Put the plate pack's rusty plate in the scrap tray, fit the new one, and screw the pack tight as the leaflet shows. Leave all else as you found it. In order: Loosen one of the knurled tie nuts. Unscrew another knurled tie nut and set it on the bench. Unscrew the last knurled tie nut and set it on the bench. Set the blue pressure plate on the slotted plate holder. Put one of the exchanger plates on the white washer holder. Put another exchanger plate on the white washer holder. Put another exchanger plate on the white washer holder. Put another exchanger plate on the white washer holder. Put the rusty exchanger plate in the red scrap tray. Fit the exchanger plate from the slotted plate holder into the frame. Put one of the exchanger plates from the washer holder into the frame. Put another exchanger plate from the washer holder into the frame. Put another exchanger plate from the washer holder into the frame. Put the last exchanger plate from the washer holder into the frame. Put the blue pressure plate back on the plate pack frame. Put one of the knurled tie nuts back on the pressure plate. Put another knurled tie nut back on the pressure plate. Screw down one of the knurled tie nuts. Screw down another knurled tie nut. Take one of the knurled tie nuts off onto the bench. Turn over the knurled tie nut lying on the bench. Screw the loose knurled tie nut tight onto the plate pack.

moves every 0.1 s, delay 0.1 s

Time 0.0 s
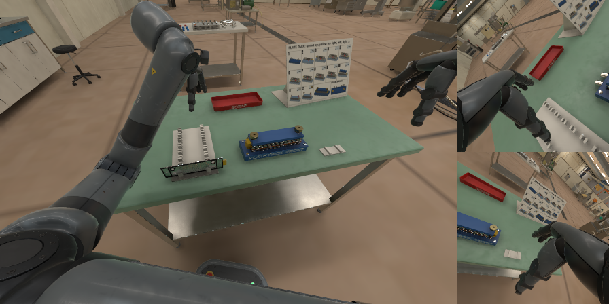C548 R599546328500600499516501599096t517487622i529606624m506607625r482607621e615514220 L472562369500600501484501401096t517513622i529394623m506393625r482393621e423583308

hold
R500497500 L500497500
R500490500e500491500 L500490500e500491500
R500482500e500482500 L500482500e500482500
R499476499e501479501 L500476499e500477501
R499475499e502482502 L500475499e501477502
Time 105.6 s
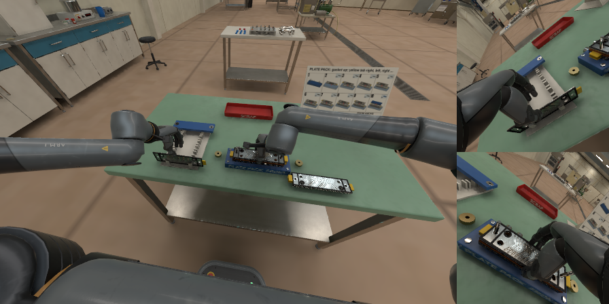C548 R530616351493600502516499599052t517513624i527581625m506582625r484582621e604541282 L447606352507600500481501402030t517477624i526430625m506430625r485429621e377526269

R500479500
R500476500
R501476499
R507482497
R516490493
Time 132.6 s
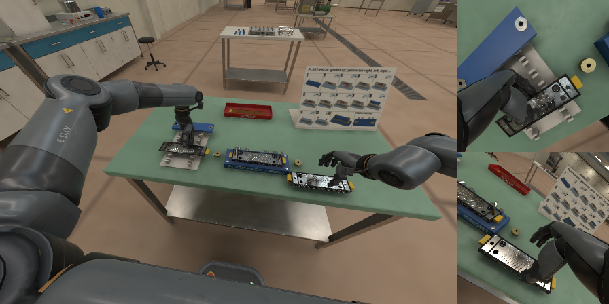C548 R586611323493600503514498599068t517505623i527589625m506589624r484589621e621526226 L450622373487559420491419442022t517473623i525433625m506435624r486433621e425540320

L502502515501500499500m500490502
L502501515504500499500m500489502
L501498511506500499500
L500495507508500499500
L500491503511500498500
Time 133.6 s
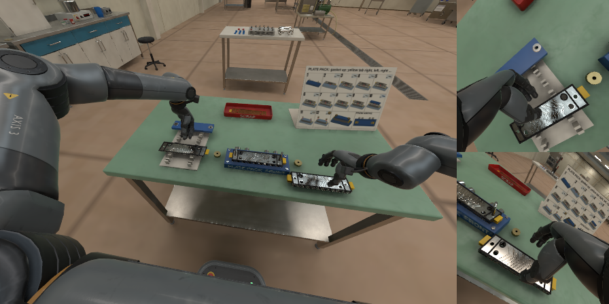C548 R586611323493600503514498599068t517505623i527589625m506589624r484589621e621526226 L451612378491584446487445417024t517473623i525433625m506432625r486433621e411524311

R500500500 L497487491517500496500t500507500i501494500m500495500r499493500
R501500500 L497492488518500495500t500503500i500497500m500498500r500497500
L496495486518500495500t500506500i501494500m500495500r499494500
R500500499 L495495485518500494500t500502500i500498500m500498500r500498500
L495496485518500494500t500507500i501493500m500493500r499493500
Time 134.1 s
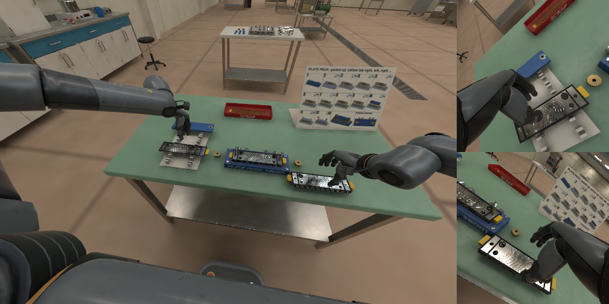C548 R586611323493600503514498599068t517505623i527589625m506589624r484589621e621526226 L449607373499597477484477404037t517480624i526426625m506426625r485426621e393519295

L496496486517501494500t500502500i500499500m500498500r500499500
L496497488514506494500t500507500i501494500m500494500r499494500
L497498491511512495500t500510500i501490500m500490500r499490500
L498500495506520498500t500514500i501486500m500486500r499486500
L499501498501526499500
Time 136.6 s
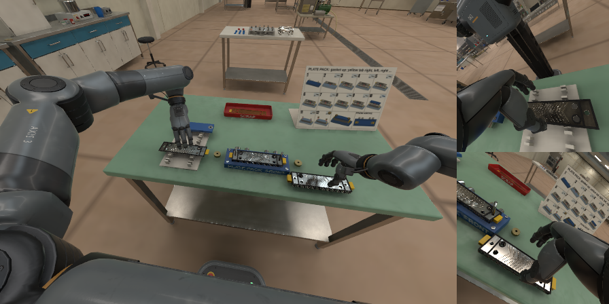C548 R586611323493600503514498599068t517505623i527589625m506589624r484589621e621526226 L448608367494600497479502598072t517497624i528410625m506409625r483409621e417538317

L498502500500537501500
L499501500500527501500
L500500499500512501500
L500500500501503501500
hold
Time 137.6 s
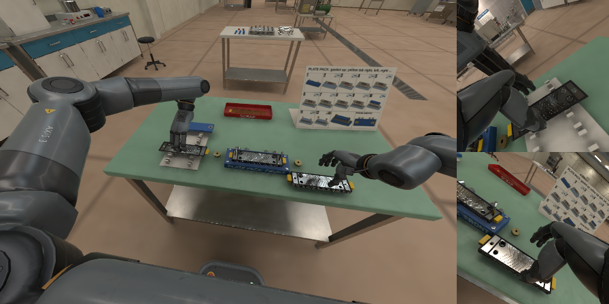C548 R586611323493600503514498599068t517505623i527589625m506589624r484589621e621526226 L447614368492600500519501598066t517493624i527411625m506410625r484411621e421540318

L499520503t500499500i500500499m500501500
L499515501t500495500i500502500m500501500e505505502
L500508500500501500500t500501500
Lm500502500
hold
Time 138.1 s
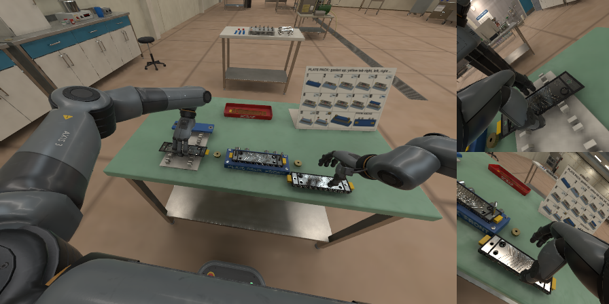C548 R586612323493600503514498599068t517505623i527589625m506589624r484589621e621526226 L447621369492600500519501598063t517492624i527413625m506412625r484413621e423544319

Lt500501500m500501500
Lt500496500i500504500m500505500r500505500
hold
Lt500496500i500505500m500501500r500505500
Lt500496500i500505500m500498500r500505500
Lt500496500i500505500r500505500
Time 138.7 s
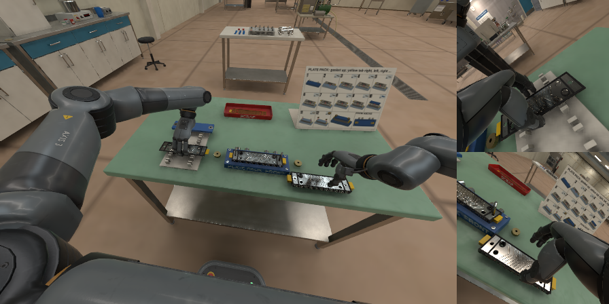C548 R586611323493600503514498599068t517505623i527589625m506589624r484589621e621526226 L447621369492600500519501598056t517489624i527417625m506416625r484418621e423544319

Lt500499500i500501500m500501500r500501500
Lt500495500i500502500m500503500r500501500
Lt500494500
Lt500493500i500503500m500503500
Li500504499
hold
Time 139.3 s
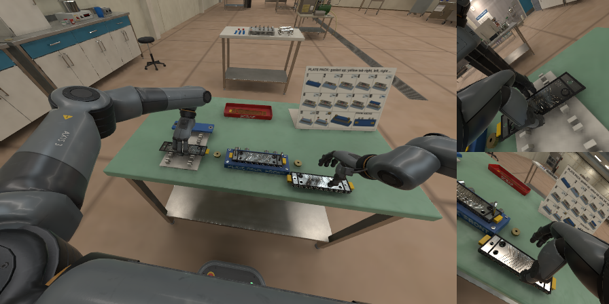C548 R586611323493600503514498599068t517505623i527589625m506589624r484589621e621526226 L447621369492600500519501598053t517488624i527420624m506418625r484420621e423544319

hold
Lt500495499i500502500
Lt500499500i500500501m500501500r500501500
Lt500501500i500499500m500499500r500499500
Lt500502500i500498500m500498500r500498500
Lt500502500i500497500m500497500r500497500
Lt500502500i500497500m500497500r500497500
Lt500503500i500497500m500497500r500497500
Li500497500r500496500
Lm500499500
hold
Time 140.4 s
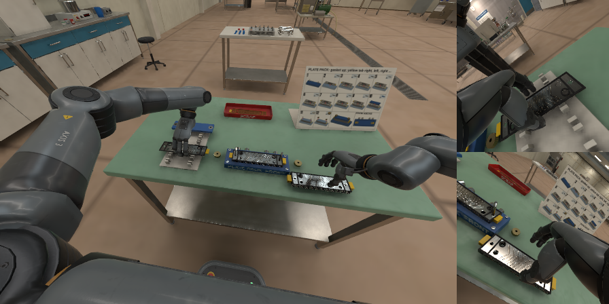C548 R586611323493600503514498599068t517505623i527589625m506589624r484589621e621526226 L447621369492600500519501598062t517492624i527414625m506413625r484414621e423544319

L500500500
L500502500
L500503499
L499503499
L499501500
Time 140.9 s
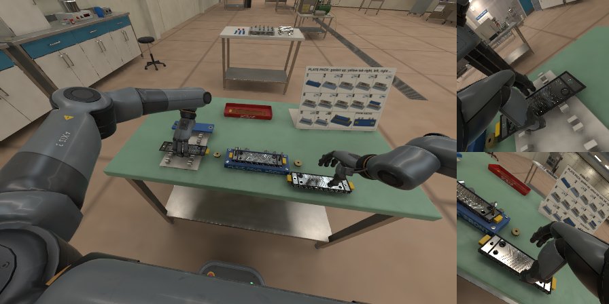C548 R586611323493600503514498599068t517505623i527589625m506589624r484589621e621526226 L447622368492600500519501598063t517493624i527414625m506413625r484413621e423544319

hold
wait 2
L501500500t500498500i500503500m500503500r500502500
Lt500496500i499505500m500505500r500504500
Li499505500m500505500r500505500
Lt500496500i500505500m500505500r500505500
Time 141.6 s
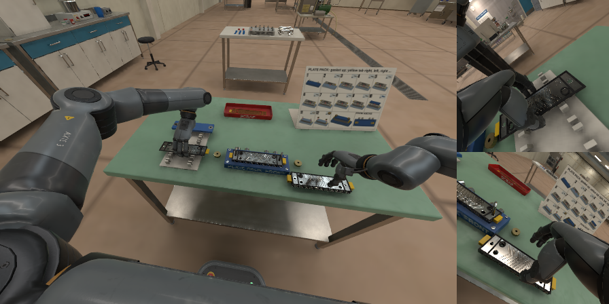C548 R586611323493600503514498599068t517505623i527589625m506589624r484589621e621526226 L447622369492600500519501598056t517490624i527417625m506417625r484417621e424544319

Lt500501500i500499500m500505500r500505500
Lt500496500i500502500m500501500r500505500
Lt501488499i500506500m500502499
Lt501480498i499510499m500503499r500502499
Lt501480498m500504499r500502499
Lt501480497i499511499m500506499
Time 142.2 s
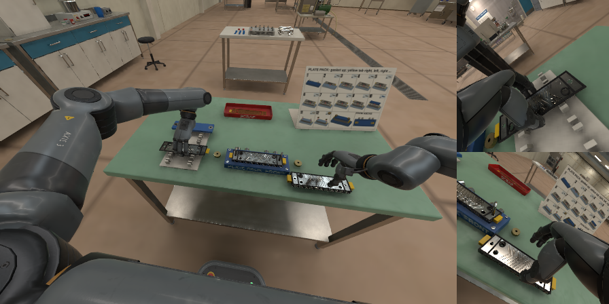C548 R586611323493600503514498599068t517505623i527589625m506589624r484589621e621526226 L447622369492600500519501598053t517489624i527419625m506419625r484420621e424544319

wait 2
L500497500
L500491500
L500477500
L500467499500497500500
L501470499500486500500
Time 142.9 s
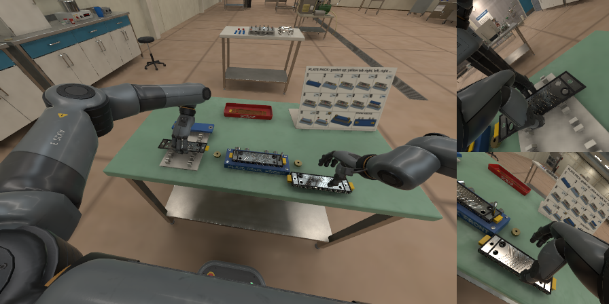C548 R586611323493600503514499599068t517505623i527589625m506589624r484589621e621526226 L447614368492600500518501598053t517489623i527419625m506419625r484420621e421541318

L502482500500475500500e496493498
L503489500500469500500e495493498
L504490501500468500500
L504490500500468500500
L505492499500468500500
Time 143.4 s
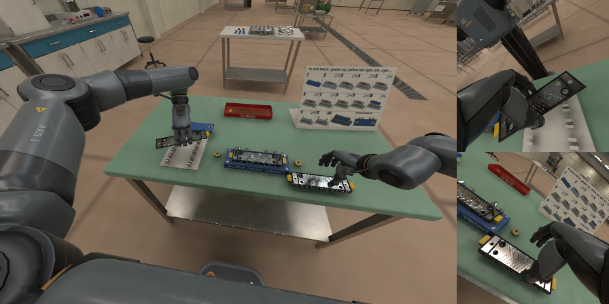C548 R586611323493600503514499599068t517505623i527589625m506589624r484589621e621526226 L449607368493600496464501593053t517489623i527419625m506419625r484420621e417537316

L505493499500468500500
L504494499500469500500e480491488
L504494499501469499500e477489486
L504494499501468499500e476488484
L504495499500468500500
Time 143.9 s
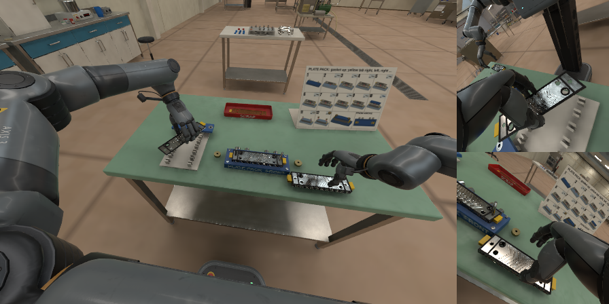C548 R586611323493600503514499599068t517505623i527589625m506589624r484589621e621526226 L452604368497600493418501557053t517488623i527419625m506419625r484420621e406533310

L505495499500468500500
L509496497500468500500
L513497495501469500500
L515498494501469500500e483485479
L515498494501468500500e486484480
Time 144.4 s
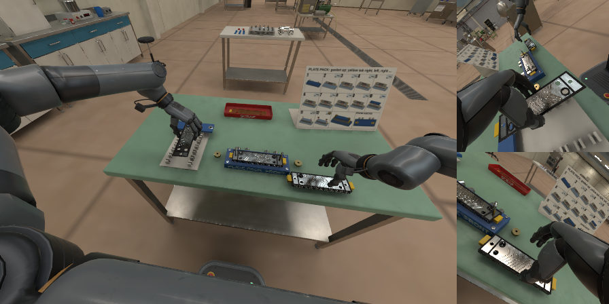C548 R586611323493600503514499599068t517505623i527589625m506589624r484589621e622526226 L457602366501600492400501500053t517488623i527419625m506419625r484420621e395527300

L514498495501468500500e488484480
L514499495501469500500
L514498495501469500500
L514498495501470501500e500479488
L513498495501473501500e504478492
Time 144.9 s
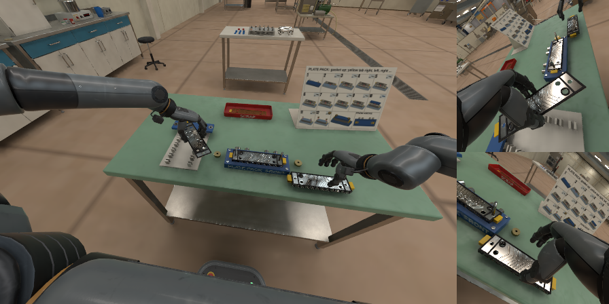C548 R586611323493600503514499599068t517505623i527589625m506589624r484589621e622526226 L465602364505600494417500444053t517488623i527419625m506419625r484420621e391518292

L513498495501476500500e501489494
L513499495501478500500e496504497
L513499496501479500500e496509500
L515499497501479499500e500508505
L518499497501479499500e505507510
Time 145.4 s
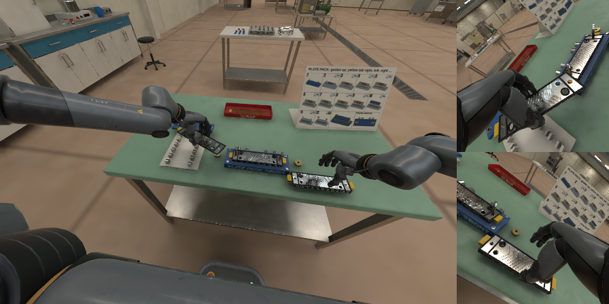C548 R586611323493600503514498599068t517505623i527589625m506589624r484589621e622526226 L472601362507600496447501415053t517488623i527419625m506419625r484420621e391517291

L520499497501480500500e508505513
L523499497501480500500e513503517
L526500496501481500500e519501521
L528500496501486500500e522500522
L530500495500491499500e524499521
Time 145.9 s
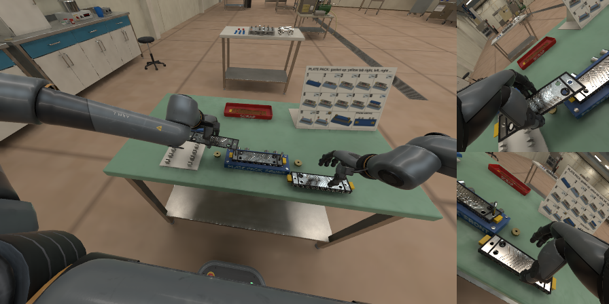C548 R586611323493600503514498599068t517505623i527589625m506589624r484589621e621526226 L485601360507600500478502402053t517488623i527419625m506419625r484420621e399519301

L539500494500495499500e530498523
L549500493e538499526
L554500492e544500525
L555500491e546501522
L553500491e547503519
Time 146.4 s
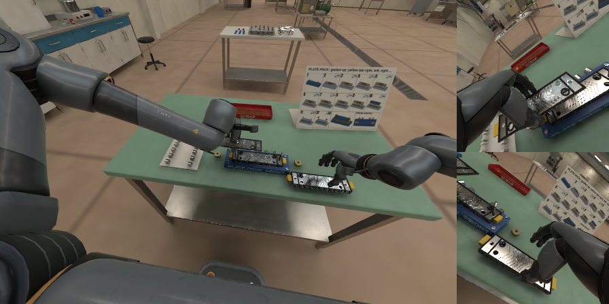C548 R586611323493600503514499599068t517505623i527589625m506589624r484589621e621526226 L510602356508600500483501402053t517488623i527419625m506419625r484420621e420518313

L550500492e545503515
L539505494e537506511
L527508496e527508507
L513506498
R499499500
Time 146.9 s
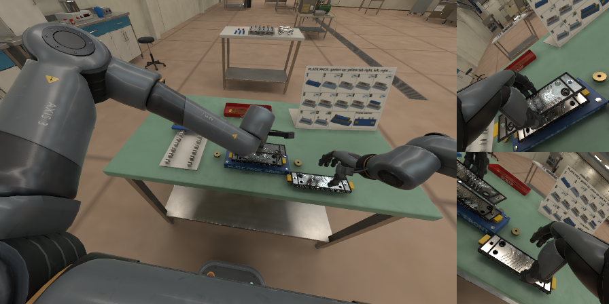C548 R586611323493600503514499599068t517505623i527589625m506589624r484589621e621526226 L529605353507600500483501402053t517488623i527419625m506419625r484420621e437521318

hold
hold
L498500498500501498500
L497501497500502496500
L497500498499502497500
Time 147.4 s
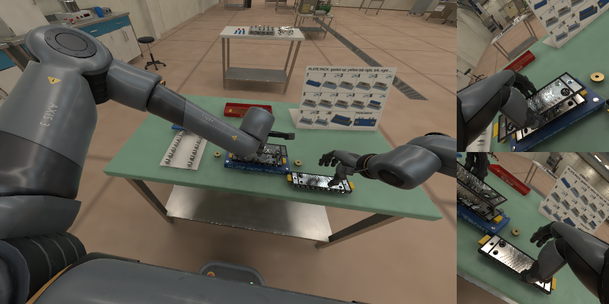C548 R586611323493600503514498599068t517505623i527589625m506589624r484589621e621526226 L528605352511599500481502402053t517488623i527419625m506419625r484420621e434522318

hold
hold
hold
L501500500
L501501500
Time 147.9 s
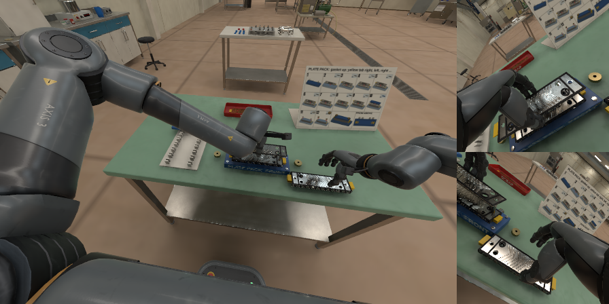C548 R586611323493600503514498599068t517505623i527589625m506589624r484589621e621526226 L528605352511599499480501402053t517488623i527419625m506419625r484420621e434522318

L500503500
L500505500
L500506499500499500500
L500505499
hold
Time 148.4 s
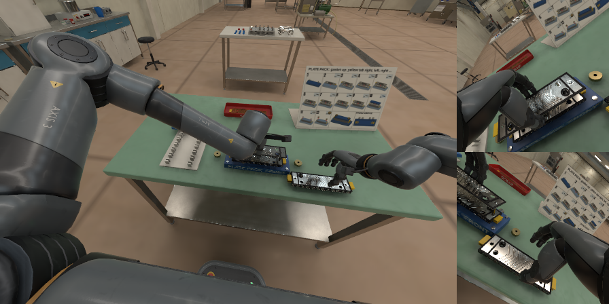C548 R586611323493600503514498599068t517505623i527589625m506589624r484589621e621526226 L528608352511599499481501402053t516488623i527419625m506419625r484420621e435524319

hold
hold
L499501500
L499504500
L499506500
L500507499
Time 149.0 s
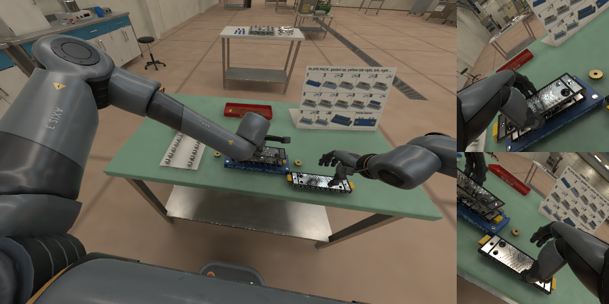C548 R586611323493600503514498599068t517505623i527589625m506589624r484589621e621526226 L528609352511599499481501402053t516488623i527419625m506419625r484420621e435525319

L500505499
hold
hold
L500499500
L500496500
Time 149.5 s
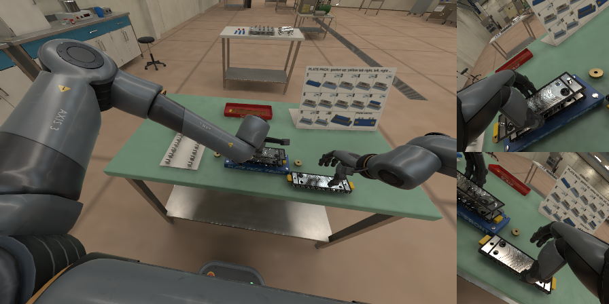C548 R586611323493600503514498599068t517505623i527589625m506589624r484589621e621526226 L528610352511599500481502402053t516488623i527419625m506419625r484420621e435526319

L500497501
hold
L499502500
L500505500e502501501
L500504500e502499500
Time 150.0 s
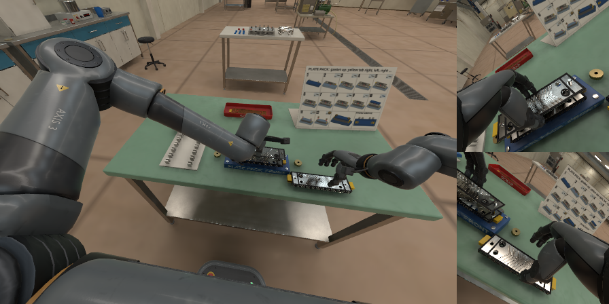C548 R586611323493600503514498599068t517505623i527589625m506589624r484589621e621526226 L528610353511599499481501402053t516488623i527419625m506419625r484420621e435526320

hold
hold
hold
L500506500
L500513500
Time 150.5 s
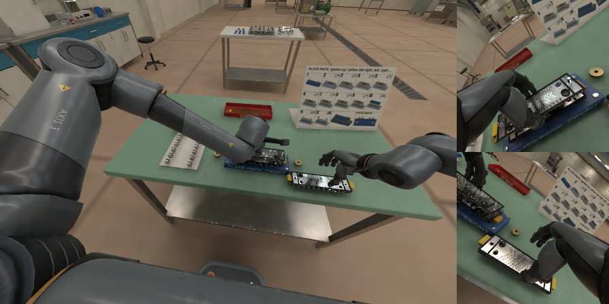C548 R586611323493600503514498599068t517505623i527589625m506589624r484589621e621526226 L528611353511599499481501402053t516489623i527419625m506419625r484420621e436526320

L500515499
L500513500
L499509500
L499505500t502485499i500508499m500505499r500502500
Lt501495500i500501500m500501500r500499500
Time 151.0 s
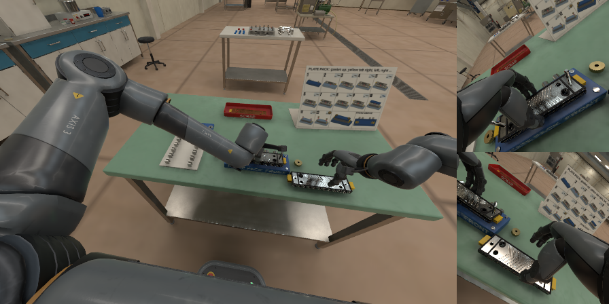C548 R586611323493600503514498599068t517505623i527589625m506589624r484589621e621526226 L528617353512599500481502402051t516488623i526422625m506419625r484421621e436530321

Lt500501500i500497500m500499500
Lt500502500i500495500m500498500r500498500
Lt500502500i501495501m500498500r500497500
L500500500t500502500i500495501m500497500r500496500
L500491500t500505500i501494500m500494500r499494500
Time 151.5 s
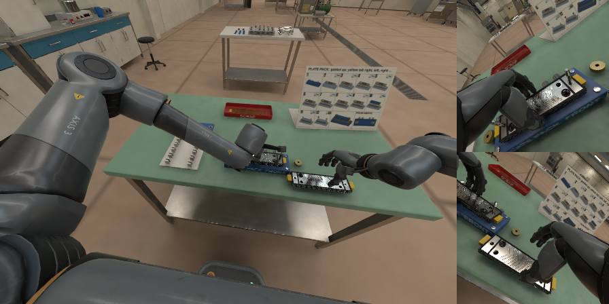C548 R586611323493600503514499599068t517505623i527589625m506589624r484589621e621526226 L528618353511599499481502402058t516491623i527417625m506417625r484418621e436530321

L500472500500499502500t500506500i501494500m500494500r499494500e500480496
L498458503501499503500t500502500i500498500m500498500r500497500e500471493
L487464511501499503500t501501500i500498500m500498500r500498500e490474491
L473480519r500498500
L461492525
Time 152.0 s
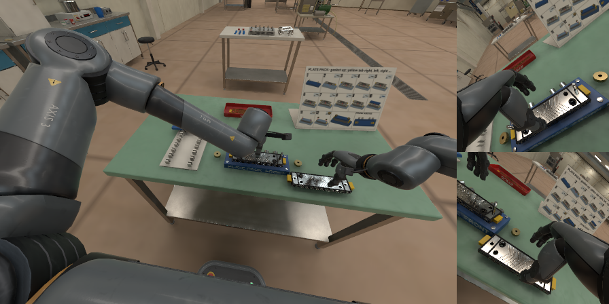C548 R586611323493600503514498599068t517505623i527589625m506589624r484589621e621526226 L524603356508600501482502402068t517496623i527412625m506411625r484412621e431520317

L455498529t500501500i500499500m500499500
L453500529i500499500e469498489
L454499529i500499500m500499500r500499500
L456498529
L455500529t500501500i500499500m500499500
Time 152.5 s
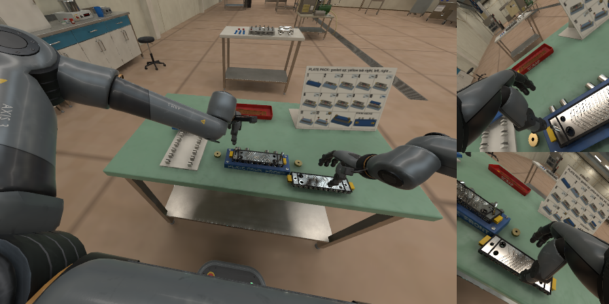C548 R586611323493600503514498599068t517505623i527589625m506589624r484589621e621526226 L501602372508600500482502402070t517497623i527410625m506410625r484410621e414520311

L454501529e481500489
L454502530
L456503530
L457506531
L458508532500500501500
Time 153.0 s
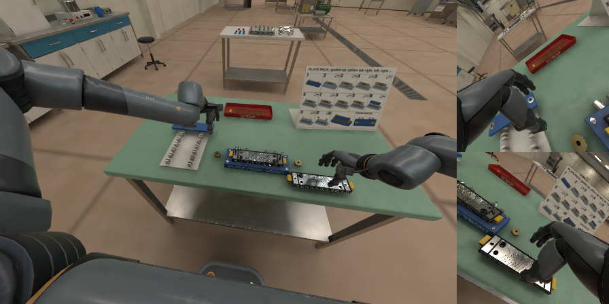C548 R586611323493600503514498599068t517505623i527589625m506589624r484589621e621526226 L477603388508600500482502402071t517497623i528410625m506409625r483410621e405522307

L458510532e500505502
L458511532e503505504
L461510530
L476506518500499500500
L492502506
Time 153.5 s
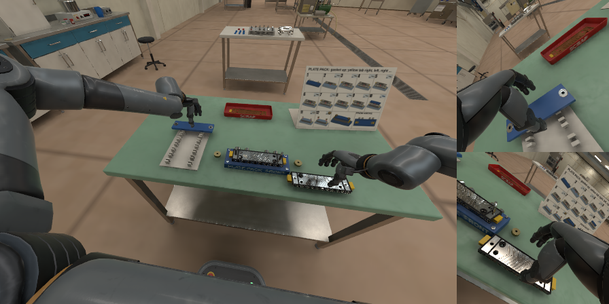C548 R586611323493600503514498599068t517505623i527589625m506589624r484589621e621526226 L455608405508600500482501402071t517497623i528410625m506409625r483410621e406525308

hold
hold
R500510500
R499520500
R500525500
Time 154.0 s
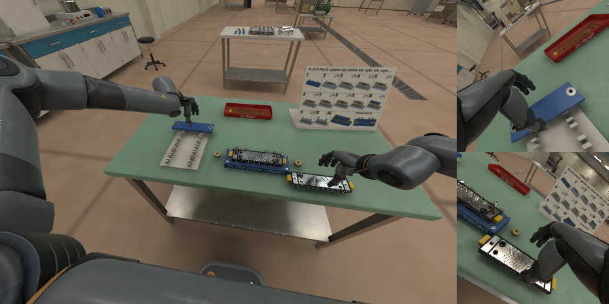C548 R586614323493600502514499599068t517505623i527589625m506589624r484589621e622527228 L455608405507600500483502402071t517497623i528410625m506409625r483410621e406525309

R500523501t500502500i500498500m500497500r500498500
R500518500500501500500t500506500m500498500
R500512500t500502500
R500506500i500499500m500499500r500499500
hold
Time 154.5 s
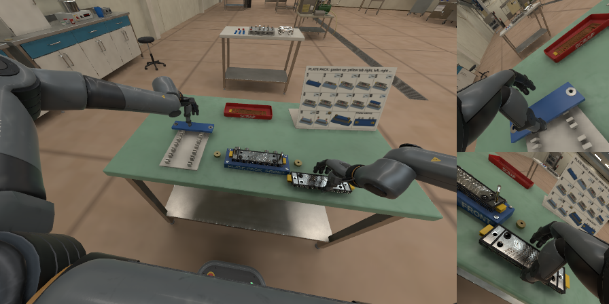C548 R586624323493600502515499599062t517508623i527587625m506587624r484587621e623530232 L455609405507600500483502402071t517497623i528410625m506409625r483410621e406525309

hold
R499500500
Rt500504500i500498500m500497500r500497500
Rt500506500i500495500m500495500r500495500
R500500500m500495500r500495500
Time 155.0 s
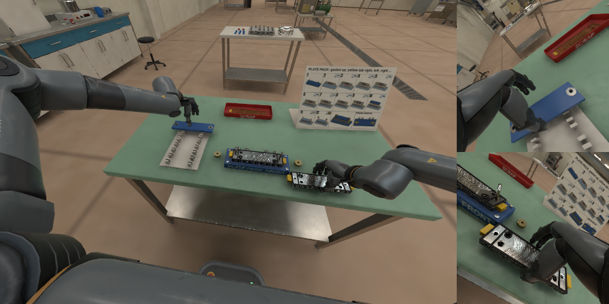C548 R585624323493600503515499599058t517510623i527585625m506584624r484584621e623530232 L455609405507600500483502402071t517497623i528410625m506409625r483410621e406525309

Rt500500501i500495500m500495500r500495500
Rt500501500i500499500m500500501r500495500
Rt500509500i500497500m500499500
Rt501517498i500494499m500498499r500499500
Rt501521497i499491499m500495499r500498500
hold
Rt501520497i499489499m500494499
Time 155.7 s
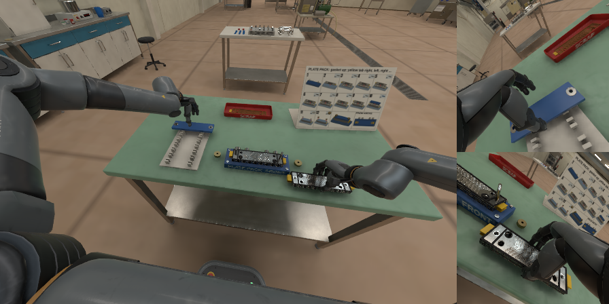C548 R585624323493600502515499599053t517512623i527582625m506582624r484581621e623530232 L455609405507600500483502402071t517497623i528410625m506409625r483410621e406525309

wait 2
R500497500
R500493500
R496478503
R489464507
R477458513
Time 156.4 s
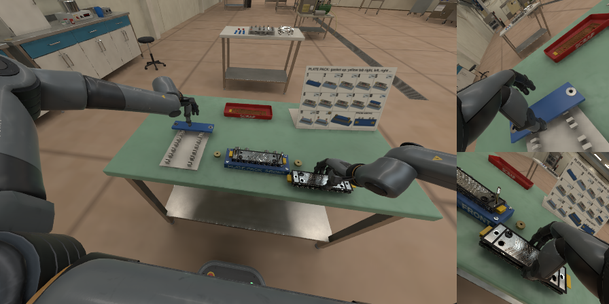C548 R584618324493600503515499599053t517512623i527582625m506582624r484581621e622528230 L455609405507600500483501402071t517497623i528410625m506409625r483410621e406525308

R467462520e499497521
R459474523
R455485524500499500500
R453494522
R452497522
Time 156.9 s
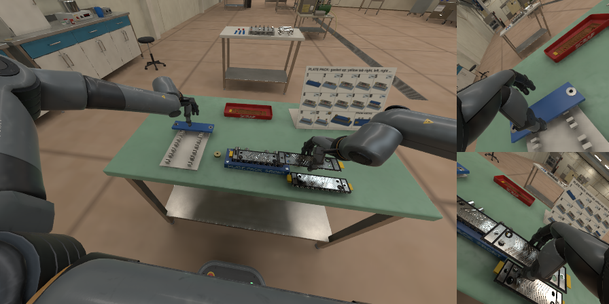C548 R565604335493600502515499599053t517512623i527582625m506582624r484581621e621530249 L455609405507600500483502402071t517497623i528410625m506409625r483410621e406525308

R450499522
R450499522e478509552
R452500521e474506548
R455501519 L500500500
R463504514
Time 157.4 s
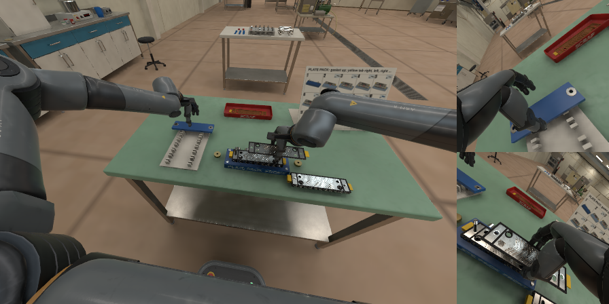C548 R539604348493600502514499599053t517512623i527582625m506582624r484581621e609535276 L455609405507600500483502402071t517497623i528410625m506409625r483410621e406525309

R474507508
R487506502
hold
hold
hold
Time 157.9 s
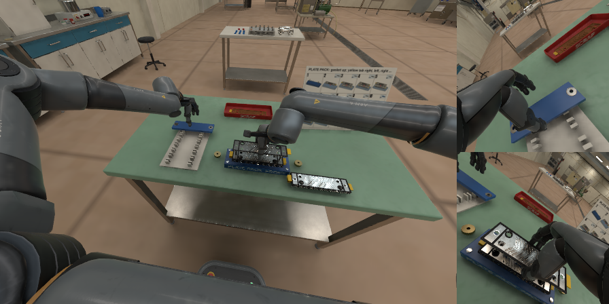C548 R529607351493600502514499599053t517512623i527582625m506582624r484581621e605537282 L455609405507600500483502402071t517497623i528410625m506409625r483410621e406525309

R499500500
R499502500
R499502499
R499501499
R500502499
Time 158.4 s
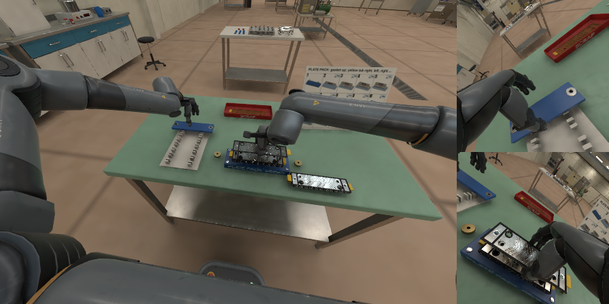C548 R529607351493600502514499599053t517512623i527582625m506582624r484581621e604538282 L455609405507600500483502402071t517497623i528410625m506409625r483410621e406525309

R500504500
R500504500
R500504500
hold
hold
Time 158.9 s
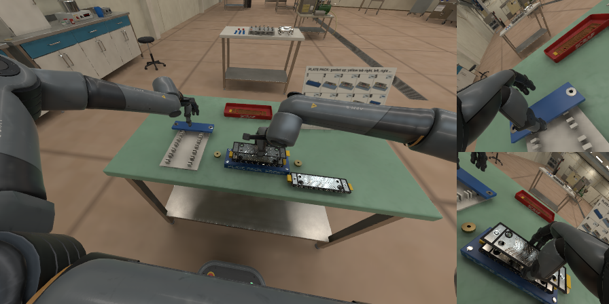C548 R529610351493600502514499599053t517512623i527582625m506582624r484581621e604539282 L455609405507600500483502402071t517497623i528410625m506409625r483410621e406525309

hold
hold
R500502499
R500504499
R500506499
R500507499
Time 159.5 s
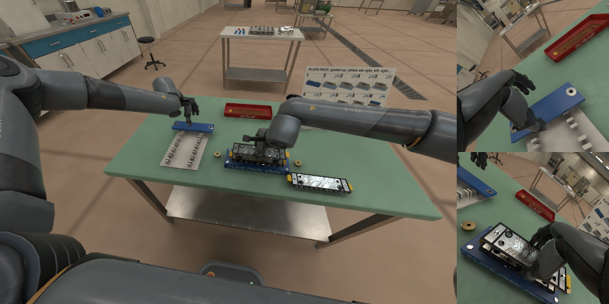C548 R529611351493600502514499599053t517512623i527582625m506582624r484581621e604540282 L455609405507600500483502402071t517497623i528410625m506409625r483410621e406525309

R500505500
Rt502520497r500497499
hold
hold
R500498500
R501495500
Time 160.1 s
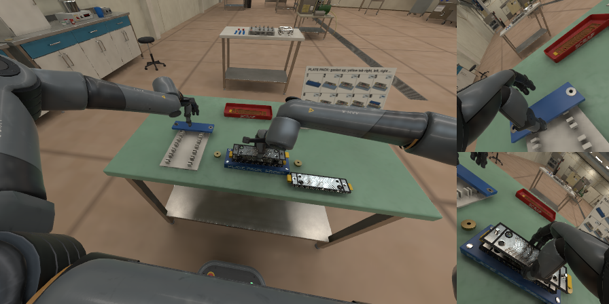C548 R529612351493600503514498599053t517512623i527582625m506582624r484581621e604540283 L455609406507600500483502402071t517497623i528410625m506409625r483410621e406525309

hold
R500498500
R500502500
R500505500
R500504500
